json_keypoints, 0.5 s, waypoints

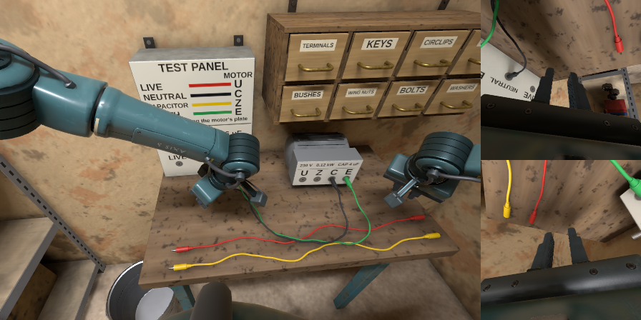R 426 -446 100, 33 -38 -86, 75 66 0, 24. L 458 40 100, 35 37 -86, -72 69 0, 24. Base. Head -6 41. Camera 113 -8 513, 75 -8 -66, -10 -100 0
{"right": {"points": [385.4, -401.1, 203.3, 409.1, -460.6, 99.5, 442.1, -431.6, 99.7]}, "left": {"points": [416.5, -4.0, 203.5, 442.6, 55.1, 100.1, 474.4, 24.9, 100.1]}, "base": [0.0, 0.0, 0.000], "head": [-0.100, 0.723]}

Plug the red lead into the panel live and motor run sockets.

{"right": {"points": [395.4, -444.0, 180.2, 379.8, -506.9, 76.9, 423.5, -502.5, 77.0]}, "left": {"points": [373.4, 32.2, 180.7, 358.9, 95.0, 77.1, 402.4, 89.6, 77.1]}, "base": [-0.1, 0.1, 0.000], "head": [-0.098, 0.722]}
